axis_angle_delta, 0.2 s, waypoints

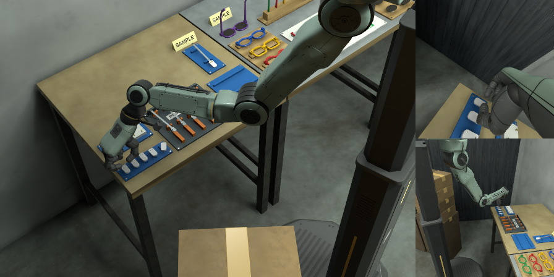R 597 321 32, -1 -4 -100, 29 95 -5, 7, tips 22 38 129, 24 75 131, 8 52 89, -13 48 80. Base. Camera -288 944 1324, 43 -50 -75, -80 -60 -5

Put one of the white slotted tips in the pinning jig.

position: 0.1 0.4 -0.2; rotation: 0.87 -0.46 -0.20 0.5; thumb: 0.0 0.0 0.0; index: 0.0 -0.1 0.0; middle: 0.0 0.0 -0.1; ring: -0.1 0.0 0.0
